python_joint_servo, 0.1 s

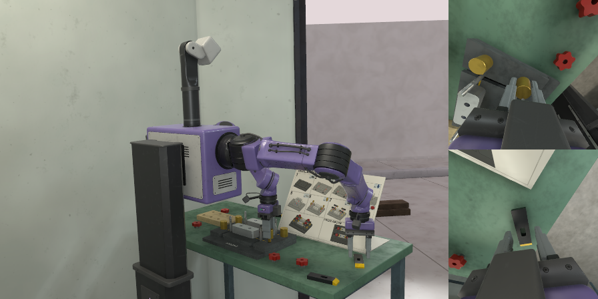R joints 104 85 46 104 -76 -72 6, 403 -458 35, -1 0 -100, 56 -83 -1, 48. L joints 96 -15 63 94 -65 -73 55, 284 -146 69, 0 1 -100, -95 -30 0, 29. Torso joints 824. Base. Camera -893 -1189 613, 67 73 -13, 73 -68 -4
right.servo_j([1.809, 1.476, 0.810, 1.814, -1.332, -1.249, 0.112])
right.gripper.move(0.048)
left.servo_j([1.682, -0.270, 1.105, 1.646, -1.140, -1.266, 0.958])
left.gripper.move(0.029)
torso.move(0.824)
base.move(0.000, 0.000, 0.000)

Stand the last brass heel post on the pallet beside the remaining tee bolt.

right.servo_j([1.808, 1.475, 0.810, 1.813, -1.331, -1.248, 0.112])
left.servo_j([1.665, -0.279, 1.086, 1.634, -1.158, -1.249, 0.954])
left.gripper.move(0.000)
